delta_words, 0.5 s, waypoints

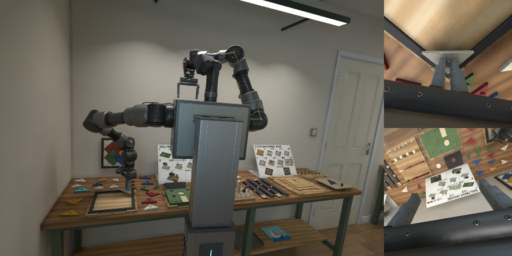R -31 -18 1298, 0 100 0, -98 0 -17, 110. L -363 581 1188, 0 100 0, -76 0 65, 10. Base. Camera 1434, 1 14 99, 100 -8 0

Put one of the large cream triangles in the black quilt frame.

R right 0 L right 2 down 12 away 2 close 10 B500500500
